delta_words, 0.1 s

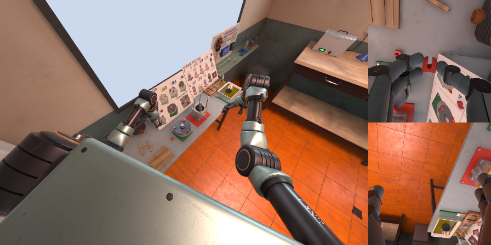R 300 562 432, 2 100 9, -90 -2 44, 126, tips 0 -75 146, 12 74 147, -12 74 147. L -191 684 448, -3 100 -4, -78 0 63, 16, tips 0 17 145, 12 -16 147, -12 -17 147. Base. Camera 854, 0 83 56, 100 0 0

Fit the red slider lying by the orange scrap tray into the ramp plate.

R right 0 L right 54 down 13 away 4 cw 16 close 15t500497499i500503499m500502499 B500500500
